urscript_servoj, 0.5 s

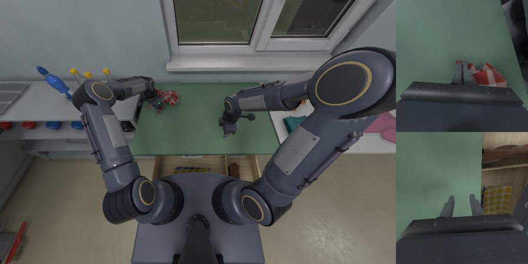R joints -24 27 -12 119 -21 41 -60, 381 -142 882, 0 0 -100, -100 0 0, 36. L joints 16 61 15 64 -39 59 -25, 610 277 779, 1 0 -100, 61 79 1, 2. Torso joints 484. Base. Head 0 60. Camera 40 1 1481, 50 0 -87, 0 -100 0
servoj([-0.4275, 0.4711, -0.2175, 2.0731, -0.3730, 0.7238, -1.0439]) # right
rq_move(172) # right
servoj([0.2755, 1.0570, 0.2548, 1.1199, -0.6834, 1.0211, -0.4361]) # left
rq_move(250) # left
set_torso([0.484])
set_base([0.000, 0.000, 0.0000])
set_head([0.0003, 1.0504])

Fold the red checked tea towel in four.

servoj([-0.4277, 0.4709, -0.2177, 2.0738, -0.3732, 0.7229, -1.0436]) # right
servoj([0.2623, 0.9369, 0.2741, 1.2162, -0.6764, 1.0221, -0.4526]) # left
rq_move(255) # left
set_base([0.000, 0.000, 0.0001])
